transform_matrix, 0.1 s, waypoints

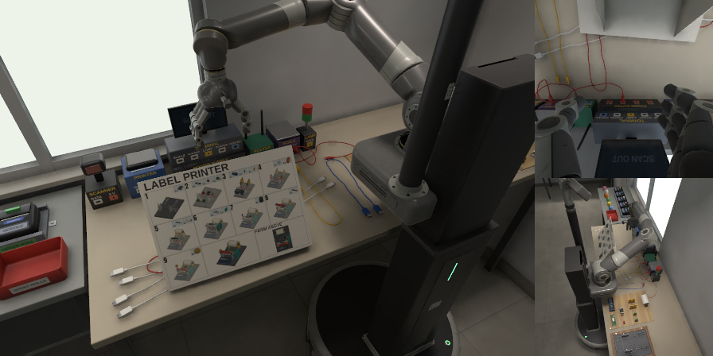R 404 470 257, 0 0 -100, 5 100 0, 131, tips 0 -78 176, 30 75 178, 0 76 179, -30 76 178. Base. Camera -501 703 816, 72 -30 -63, -40 -91 -2
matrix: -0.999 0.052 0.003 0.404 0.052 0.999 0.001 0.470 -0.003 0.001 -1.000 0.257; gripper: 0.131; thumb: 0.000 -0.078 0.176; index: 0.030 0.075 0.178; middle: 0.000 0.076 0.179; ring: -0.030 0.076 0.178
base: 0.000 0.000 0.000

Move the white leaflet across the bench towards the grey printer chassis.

matrix: -0.987 0.162 0.005 0.366 0.162 0.987 0.001 0.474 -0.005 0.002 -1.000 0.285; gripper: 0.111; thumb: 0.000 -0.070 0.176; index: 0.030 0.059 0.178; middle: 0.000 0.061 0.179; ring: -0.030 0.061 0.178
base: 0.000 0.000 -0.001
